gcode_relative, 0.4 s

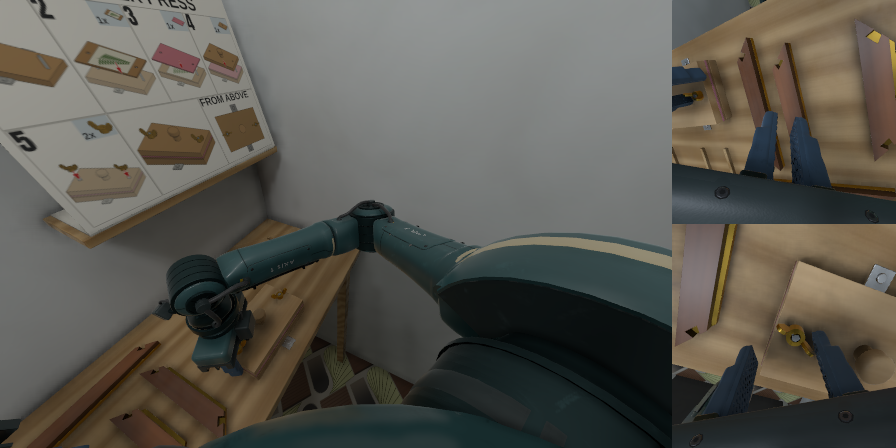R 357 -22 60, 1 -1 -100, 86 -51 1, 50. L 319 180 122, -1 -48 -88, 4 88 -48, 14. Base. Camera 98 -53 510, 63 -48 -61, -61 -79 0

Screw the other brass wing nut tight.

T1 G91 G1 X5.9 Y0.1 Z-0.3 A0.2 B0.0 C-0.1 S46.1
